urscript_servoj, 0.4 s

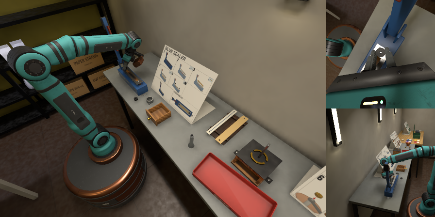R joints 3 -9 116 25 88 57, 508 69 100, -21 44 -87, 90 43 -1, 24. Base. Camera -88 -796 710, 50 46 -74, 60 -80 -9
servoj([0.0593, -0.1528, 2.0199, 0.4427, 1.5422, 0.9989])
rq_move(199)
set_base([0.000, 0.000, 0.0000])

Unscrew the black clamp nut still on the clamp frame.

servoj([-0.1005, -0.0389, 1.9131, 0.1215, 1.7789, 0.2356])
rq_move(255)
set_base([0.000, 0.000, -0.0002])
